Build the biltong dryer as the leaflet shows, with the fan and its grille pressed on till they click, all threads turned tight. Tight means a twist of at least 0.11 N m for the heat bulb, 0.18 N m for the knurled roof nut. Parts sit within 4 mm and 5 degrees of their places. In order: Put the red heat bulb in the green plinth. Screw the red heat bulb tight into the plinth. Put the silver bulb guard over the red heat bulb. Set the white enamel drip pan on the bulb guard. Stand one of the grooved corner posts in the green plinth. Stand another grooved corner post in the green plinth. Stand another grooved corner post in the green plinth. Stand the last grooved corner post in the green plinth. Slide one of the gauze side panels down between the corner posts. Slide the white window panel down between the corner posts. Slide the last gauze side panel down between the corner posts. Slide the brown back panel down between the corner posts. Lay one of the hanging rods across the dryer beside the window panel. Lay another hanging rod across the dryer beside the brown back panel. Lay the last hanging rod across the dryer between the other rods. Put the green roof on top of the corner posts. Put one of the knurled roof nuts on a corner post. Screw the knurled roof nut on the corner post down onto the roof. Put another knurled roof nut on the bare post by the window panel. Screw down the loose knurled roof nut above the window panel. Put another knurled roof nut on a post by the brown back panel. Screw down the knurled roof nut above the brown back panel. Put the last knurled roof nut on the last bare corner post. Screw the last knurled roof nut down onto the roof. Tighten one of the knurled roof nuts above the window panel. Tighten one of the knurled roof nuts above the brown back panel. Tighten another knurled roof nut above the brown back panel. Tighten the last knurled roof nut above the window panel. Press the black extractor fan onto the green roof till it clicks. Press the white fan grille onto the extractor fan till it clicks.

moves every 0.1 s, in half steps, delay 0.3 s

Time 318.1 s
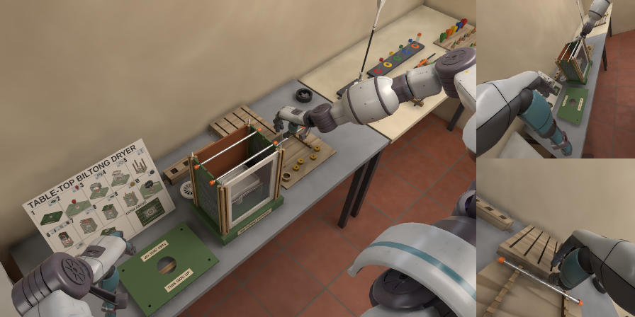C549 R544795545482596521436472572017t521540654i530576654m505577655e662684493 L437703343500600500493500400119t522514652i530370654m506370654e488636221

R499554502498500499500
R497560503e480540491
R498556501e480538491
R500540500e488528491
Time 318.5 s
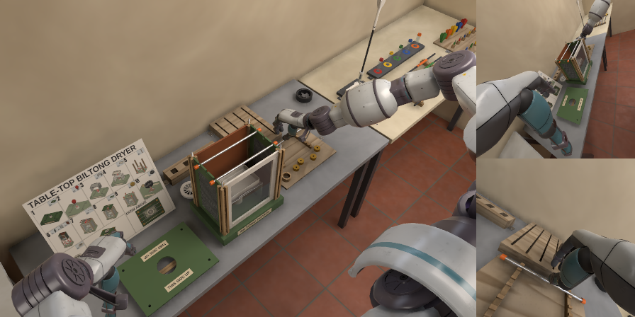C549 R544799545482596521436472572017t521540654i530576654m505577655e661686492 L437703343500600500493500400119t522514652i530370654m506370654e488636221

R500518500e495516495
Re499508498
R500508500
Rm501502501
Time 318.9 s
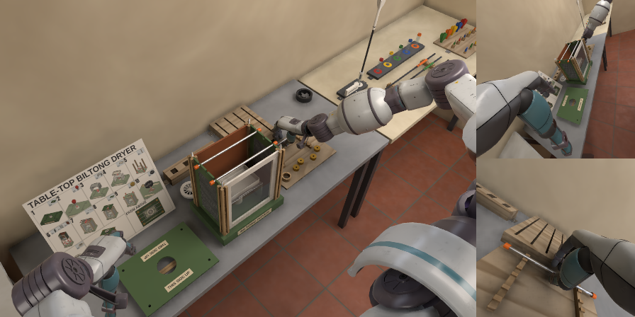C549 R543808546482596520437473572016t521539654i530576654m505575654e658693491 L437703343500600500493500400119t522514652i530370654m506370654e488636221

Rm501503501
Rt500505499i500498500m500499501
Rt500507499i500496500m500498501
Rt500506500m500497501
